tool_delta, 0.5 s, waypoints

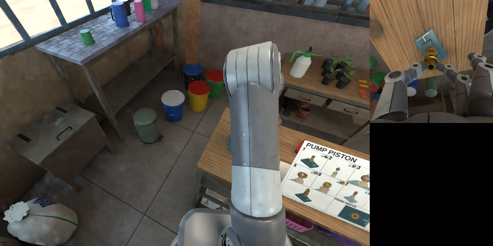R 338 702 567, -1 100 0, -69 0 -72, 18, tips 0 -23 175, 30 95 176, 0 19 177, -30 95 176. Base. Head 4 50. Camera 1723, 0 77 64, 100 0 0

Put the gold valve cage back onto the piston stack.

R501500500500501444516t500492500i500516492m500508500r500515492 B500500500
